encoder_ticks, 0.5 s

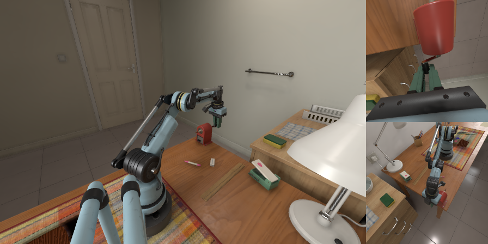R joints -42 58 97 -3 83 19, 445 383 100, 13 5 -99, -39 92 0, 15. Camera 24 -351 502, 24 87 -42, 96 -26 0
1573,2708,3156,2017,2989,2262,15

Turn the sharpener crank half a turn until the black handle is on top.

1546,2735,3072,2015,2987,2294,10
